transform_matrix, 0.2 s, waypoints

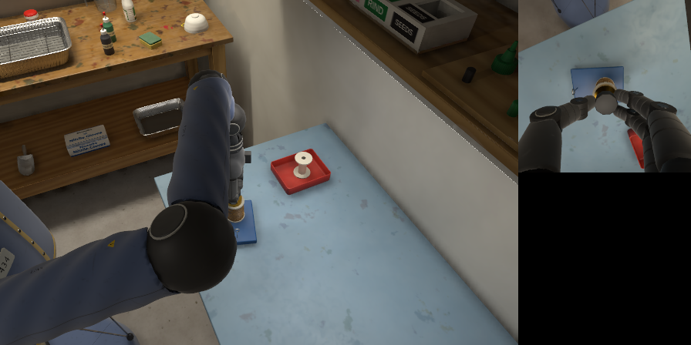R 691 128 136, 0 1 -100, 19 98 1, 28, tips 0 -25 176, 15 25 177, -15 26 177. Base. Camera 612 -594 1017, 14 66 -74, 98 -20 1
matrix: -0.982 0.190 0.000 0.691 0.190 0.982 0.010 0.128 0.002 0.010 -1.000 0.136; gripper: 0.028; thumb: 0.000 -0.025 0.176; index: 0.015 0.025 0.177; middle: -0.015 0.026 0.177
base: 0.000 0.000 0.000

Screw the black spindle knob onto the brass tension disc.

matrix: -0.374 0.927 0.006 0.691 0.927 0.374 0.009 0.128 0.006 0.009 -1.000 0.134; gripper: 0.014; thumb: 0.000 -0.002 0.166; index: 0.015 0.006 0.171; middle: -0.015 0.005 0.171
base: 0.000 0.000 0.001
